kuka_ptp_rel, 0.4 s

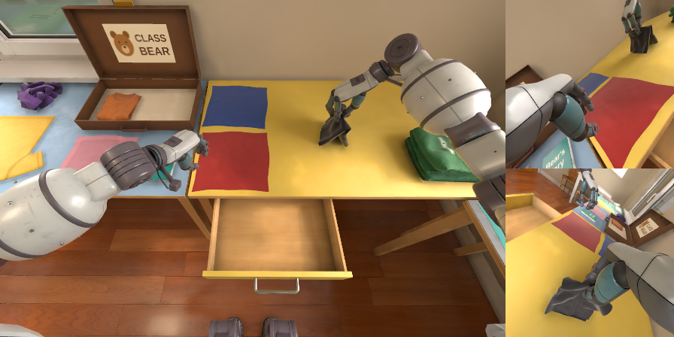R joints 72 43 -40 74 92 -86 -74, 768 -312 853, 1 1 -100, 0 100 1, 0, tips 21 42 153, 30 59 154, 8 60 153. L joints 38 58 -38 131 22 -51 40, 586 178 843, 24 -11 -96, -88 39 -26, 30, tips 21 -33 153, 30 -83 155, 6 -83 154. Torso joints 465. Base. Head 0 58. Camera 193 0 1410, 53 0 -85, 0 -100 0

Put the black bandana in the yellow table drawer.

R: PTP_REL {A1 0.84, A2 1.41, A3 0.32, A4 3.86, A5 1.00, A6 -1.05, A7 3.49}
L: GRIP(29.9)
